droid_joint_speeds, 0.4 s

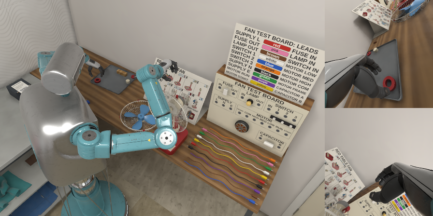R joints 88 27 -46 113 41 -90 32, 548 -87 470, 53 1 -85, 76 45 47, 34, tips 15 23 125, 21 71 125, 4 71 126. L joints 4 77 -15 61 124 -53 -74, 385 615 61, 0 0 -100, -88 47 0, 53, tips 15 -13 124, 21 -81 126, 4 -81 125. Torso joints 348. Base. Camera -65 -920 1281, 40 58 -71, 84 -54 2

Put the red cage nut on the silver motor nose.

[0.00, 0.00, 0.00, 0.00, 0.00, 0.00, 0.00, 0.65, 0.000, 0.000, 0.000, 0.000, 0.000, 0.000, 0.000, 0.000, 0.000, 0.03, -0.04, -0.02, -0.03, -0.03, 0.00, -0.02, 0.45, 0.000, 0.000, 0.000, 0.000, 0.000, 0.000, 0.000, 0.000, 0.000, 0.000, 0.000, 0.000, 0.000]
